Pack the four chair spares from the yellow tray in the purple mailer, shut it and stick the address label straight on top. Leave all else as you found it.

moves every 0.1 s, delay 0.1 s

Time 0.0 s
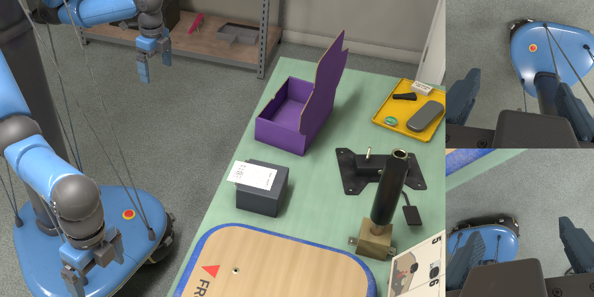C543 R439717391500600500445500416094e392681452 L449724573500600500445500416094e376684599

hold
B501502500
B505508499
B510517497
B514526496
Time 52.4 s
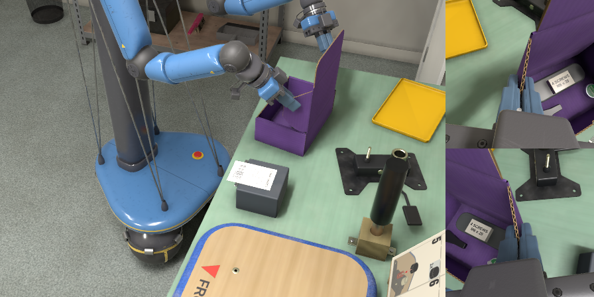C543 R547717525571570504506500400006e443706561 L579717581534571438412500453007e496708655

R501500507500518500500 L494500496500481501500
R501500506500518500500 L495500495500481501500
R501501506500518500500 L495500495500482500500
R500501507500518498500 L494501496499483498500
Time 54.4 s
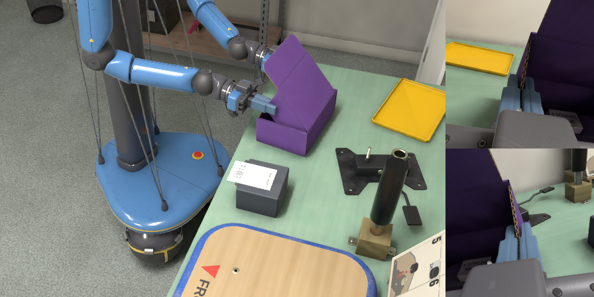C543 R536730537587503451451500413006e408709576 L563730583587503451451500413007e472708679

hold
R499500499
hold
hold
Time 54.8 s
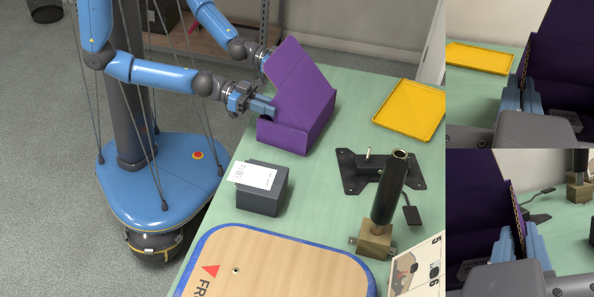C543 R536730537587503451451500413018e408709576 L562730583587503451451500413007e472708679

hold
R490499506
R479498512501500500500
R475494515505502499500
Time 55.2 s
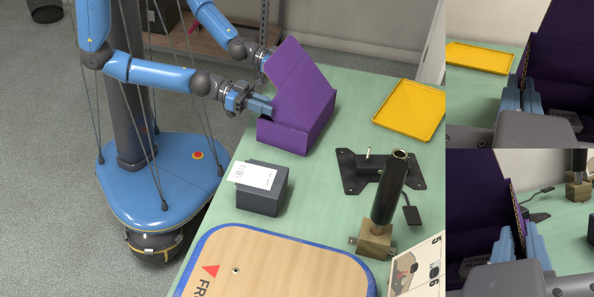C543 R533730539587503451451500413018e406708576 L562730583587503451451500413007e472708679

R478489515509504498500
R486486513513505497500
R493485510516505496500
R496484509517505496500
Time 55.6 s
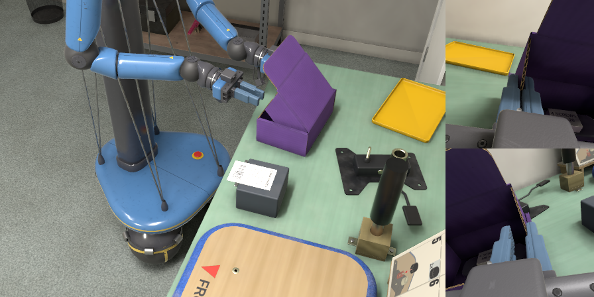C543 R525725545584508447446515417018e397707574 L562730583587503451451500413007e472708679

R497484509517506497500
R496484509517506497500
R496484509516506496500
R497483509516506496500
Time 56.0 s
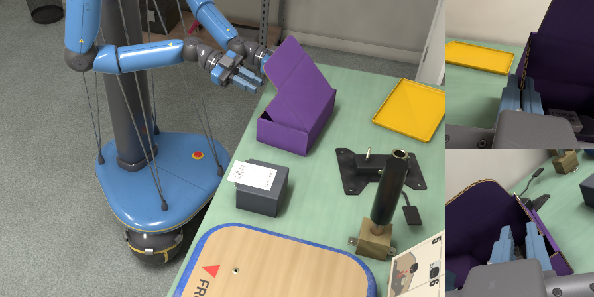C543 R523717549580520443441541431018e397706570 L562730583587504451451500413007e472708679

R498483509517505497500
R499483508517505497500
R500482508517506496529
R501481508517506496500
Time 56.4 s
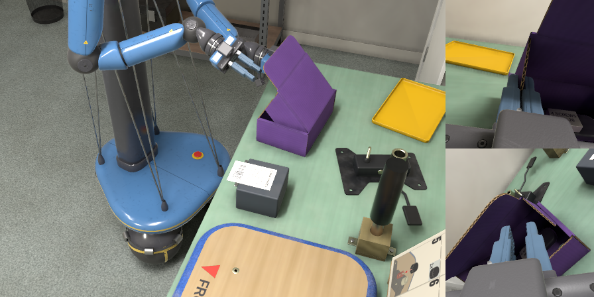C543 R523711553577529443438558447018e400707570 L562730583587504451451500413007e472708679

R502480507516506497500
R503480506516506497500
R505479507517506496500
R506478507517506496500
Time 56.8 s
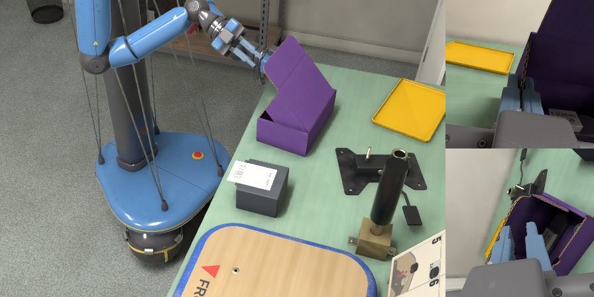C543 R524702556573540445438572470018e407709571 L562731583587504451451500413007e472708679

R507478506516505497500
R507477505516506497500
R508478505517506497500
R511481504517506496500
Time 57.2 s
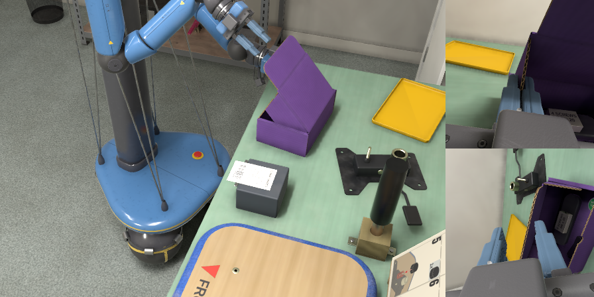C543 R527692559571550450440580495045e420710574 L562731583587504451451500413007e472708679

R514487501516506496500
R521500495515505497500
R527513489513504498500
R528520486511504498500
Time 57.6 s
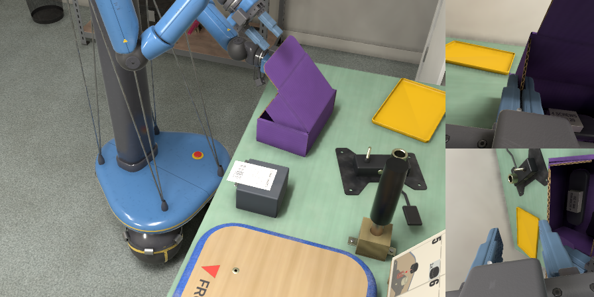C543 R535690558570557457445581519047e433709576 L562731583587504451451500413007e472708679

R524520487508503498500
R514512492504501499500
hold
R500500500500500499500
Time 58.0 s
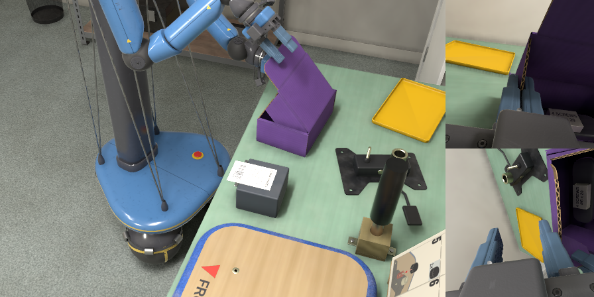C543 R543696553569560461447580529047e438708575 L562731583587504451451500413007e472708679

hold
R500500500500500500500
R499501501
R494507504
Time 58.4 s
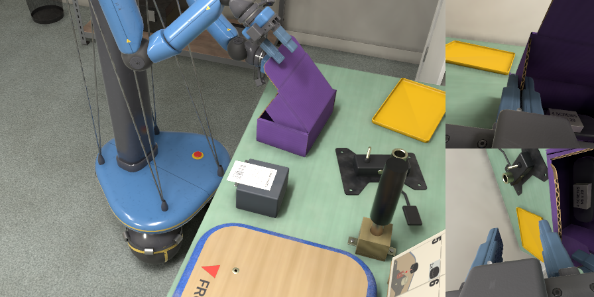C543 R543696554570560461448580529047e438708575 L562731583587504451451500413007e472708679

R488513507
R487518507
R490521505 L500499500
R494525503
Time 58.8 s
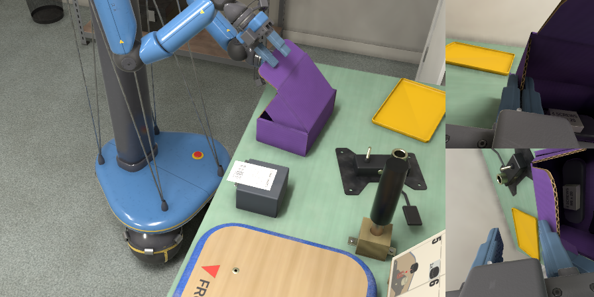C543 R539702556570560461448580529046e431709575 L562730584587503451451500413007e472708679

R498527501
R502524499
R504519498
R503512499
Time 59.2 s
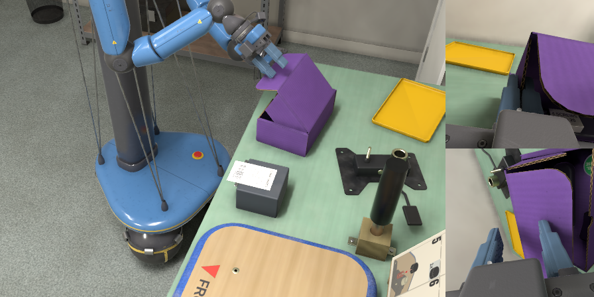C543 R538712556570560461448580529047e425710574 L562731583587504451451501413007e472708679

hold
R498500501
R497496502
R496494502
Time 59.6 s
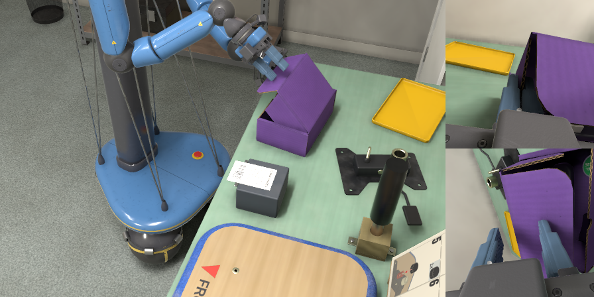C543 R538712556570560461448580529047e425710574 L562730583587504451451501413007e472708679

R497493502 L500499500499500500511
R498496501
hold
R500500500
